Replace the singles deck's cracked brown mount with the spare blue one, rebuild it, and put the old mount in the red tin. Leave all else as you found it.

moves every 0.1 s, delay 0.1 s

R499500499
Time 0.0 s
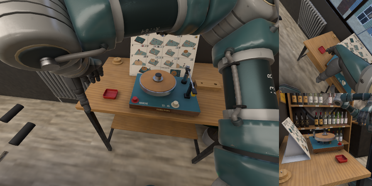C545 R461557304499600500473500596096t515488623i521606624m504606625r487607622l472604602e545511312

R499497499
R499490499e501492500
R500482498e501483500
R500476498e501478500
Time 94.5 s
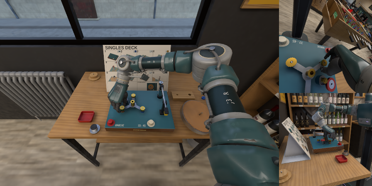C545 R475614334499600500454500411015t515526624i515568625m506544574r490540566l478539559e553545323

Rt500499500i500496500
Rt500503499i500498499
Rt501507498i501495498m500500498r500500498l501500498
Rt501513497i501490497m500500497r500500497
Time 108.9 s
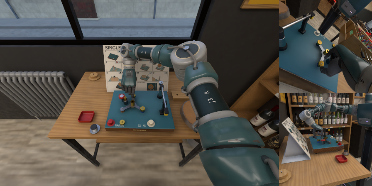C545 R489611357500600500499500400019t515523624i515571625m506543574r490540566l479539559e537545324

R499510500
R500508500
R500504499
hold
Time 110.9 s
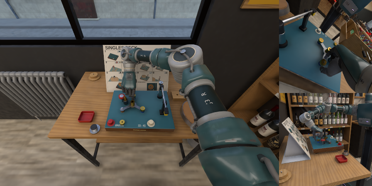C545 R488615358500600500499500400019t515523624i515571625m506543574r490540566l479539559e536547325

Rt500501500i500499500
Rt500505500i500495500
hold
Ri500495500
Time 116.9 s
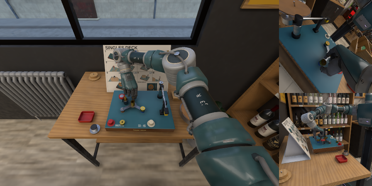C545 R489615358500600500517500401018t515524624i515570626m506544574r490540566l479539559e536550325

R500500498500532500500
hold
hold
R499499499
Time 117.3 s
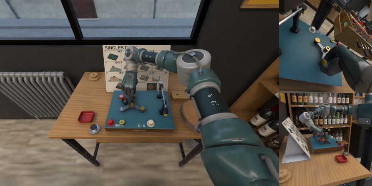C545 R488615358500600499479499402018t515524624i515570626m506544574r490540566l479539559e542550325

hold
hold
hold
Rt500503500i500496500
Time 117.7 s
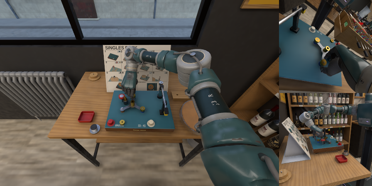C545 R489615358500600499479499402018t515524624i515570626m506544574r490540566l479539559e542550325

Rt500505500i500494500
hold
Rt500504500i500496500
Rt500503499i500495498
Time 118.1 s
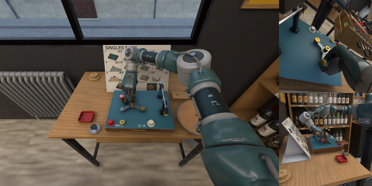C545 R489615358500600500480500402012t515527624i515566626m506544574r490540566l479539559e542550325

Rt501508498i501490497m500500497r500500498l500500498
Rt501514496i502486495r500500497
Rm500500497l501500497
R500499499500495500500i502486496m500500497r500500497
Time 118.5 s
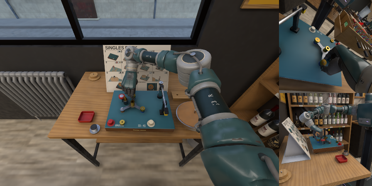C545 R489615358500600500480500402010t515529624i515564625m506544571r490540564l478539557e542550325

R500499498500476500500m500500497r500500497l501501498
R499499498500456500500m500500497r500500497l500501498e464499500
R499499498500447500500m500500497r500500497l500500498
R499498498500445500500m500500497l500500498
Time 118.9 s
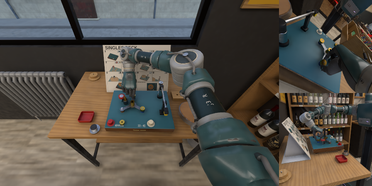C545 R489615358500600500523500403010t516529624i515564625m506544568r490540560l479540555e532549324

R500498498500445500500m500500497r500501497l500501498
R500498499500445499500
R500499499500445499500m500501497l500501498e499481497
R500498499500445500500r499501499
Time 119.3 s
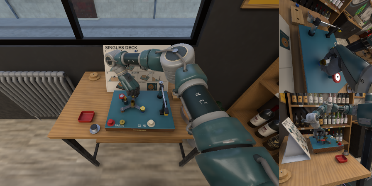C545 R489615357500600500586500449010t516529624i515564625m506544564r491541557l479541552e529543324

R500498499500445500500
R500499499500445500500
R500499499500446500500r500501499
R500499499500446500500
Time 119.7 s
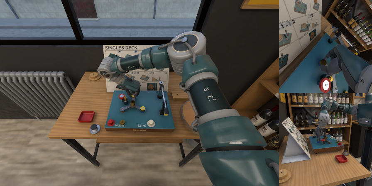C545 R489615358499600500596501528010t516529624i515564625m506545562r490542557l478541551e538535323

R499499499500446500500e532483494
R499499499500445500500
R499499499500445500500
R499499499500446500500
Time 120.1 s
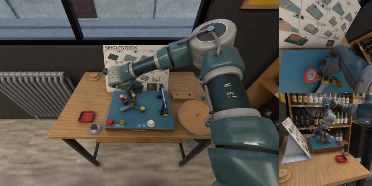C545 R489615358500600500546500589010t516529624i515564625m506545562r490542556l478541551e553530320

R499500499500446500500t498513497r500501500e553513489
R499500499499447500500
R500500499499451501500
R500500498499455501500
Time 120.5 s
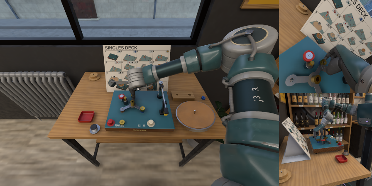C545 R489615358501600500469501595010t515529624i515564625m506545562r490543556l478541551e572533315

R500500499500467501500
R500500500500485501500
hold
R500500499500500500500t500507498i502490497
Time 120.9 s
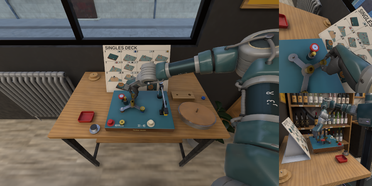C545 R489615358500600500436500576010t514529624i515564625m506545562r490543556l478541551e576533313

Rt500505498i502492498
Rm500500501
Rt500505499i501493499m500499502r500499501l500500501
Rt499505499
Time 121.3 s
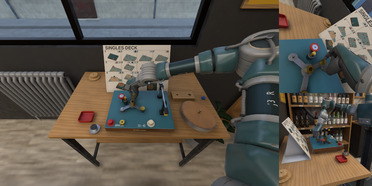C545 R489615358500600500436500576011t515529624i516564625m506545563r490543556l478541551e576533313

Ri500493498r500499501
R499500499500502500500t499503499i500496499
R499500499500507500500t500501500i500499500m500501499r500501499e500508502
R499500498500518500500t500499500i500501500l500500499e502518504
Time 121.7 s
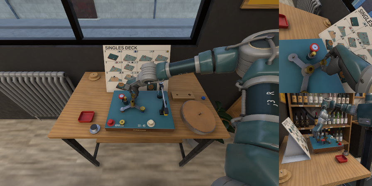C545 R489615358500600500437500578011t514528624i515565626m507544564r490542557l478541552e576534313

R500500498500535500500t501499500i501502500
R500500499500549500500t501498500i501502500
R498499499501553499500t500497500i500502500
R498498499501554499500i500503500
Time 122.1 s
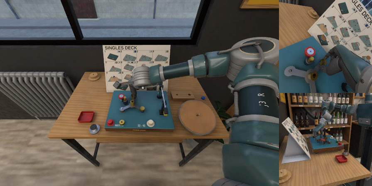C545 R489615358499600499488501599015t515526624i516568626m507545563r490543556l478541551e567539318

R498499498501554499500t500498500m500499504r500498503l501499503
R499499498500554499500m500500506r500497504e452502512
R499499498500554499500i499500499m500500506r500498507l501498506
R499498499501554499500m500500506e458506506
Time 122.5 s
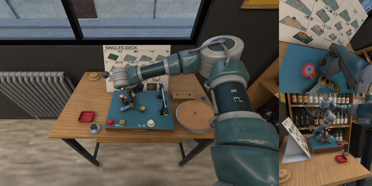C545 R489615358499600500562501579018t515524624i516570626m507545568r490540560l478540554e549540323

R498499498500554499500m500499504r500500504l500500503e459503503
R498499498500554499500m500499504l500500502e460500501
R498499499500554499500m500500502r500500502l500500502e464499499
R499499499500553500500e472504499
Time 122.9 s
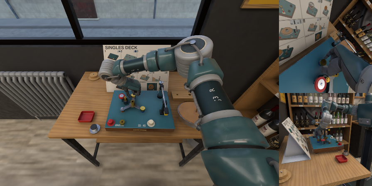C545 R489615357500600500599500510017t515524624i515570625m507543573r490540565l479539558e533541324

R499498500501553500500
R499499499501553500500
R499500499500553500500
R499500499500553500500
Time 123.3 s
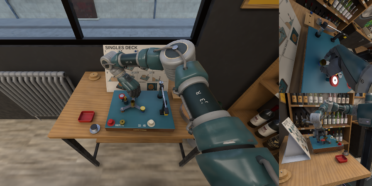C545 R489614358500600500577500437018t515524624i515570625m507544574r490540566l478539559e528547324

R500500499501553500500
R500500499501553500500
R500500499501554500500e531503501
R500500499500544500500
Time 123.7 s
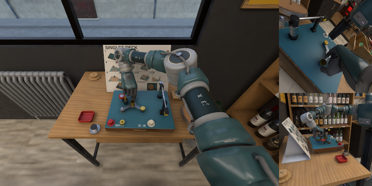C545 R488614358500600500510500400018t515524624i515570625m507544574r490540566l478539559e537550325

R500499499500523501500
hold
hold
hold
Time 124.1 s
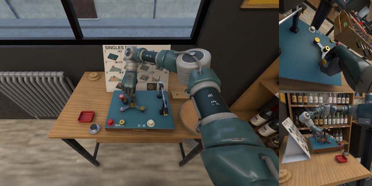C545 R488614358500600499479499402018t515524624i515570625m507544574r490540566l478539559e542550325

hold
hold
hold
Rt500504500i500496500
